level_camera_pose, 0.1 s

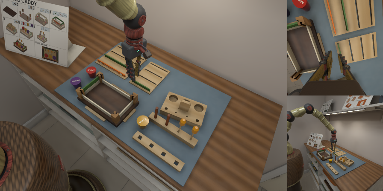R -25 590 576, -1 100 0, 75 1 67, 21. Base. Camera 695, 2 79 61, 100 -3 0
R494647394499600500575501567021 B500500500

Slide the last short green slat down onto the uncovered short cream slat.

R500653395500600500563500578021
